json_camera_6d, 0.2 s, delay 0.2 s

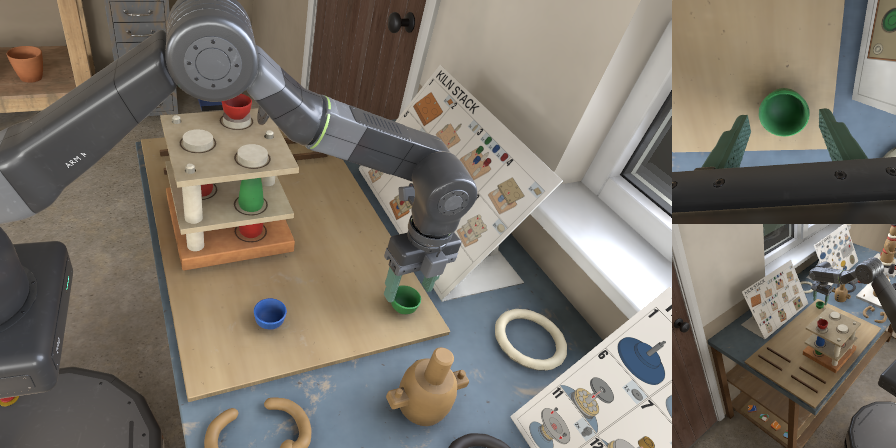R 127 111 895, -13 74 66, 90 -18 38, 67. Base. Camera 724, 13 -74 -66
{"arm": {"position": [0.127, 0.111, 0.895], "rotation": [-0.404, -0.652, 0.641, 0.905, -0.183, 0.384], "gripper": 0.067}, "base": [0.000, 0.000, 0.000]}

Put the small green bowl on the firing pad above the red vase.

{"arm": {"position": [0.126, 0.122, 0.906], "rotation": [-0.405, -0.647, 0.646, 0.905, -0.186, 0.381], "gripper": 0.067}, "base": [0.000, 0.000, 0.000]}
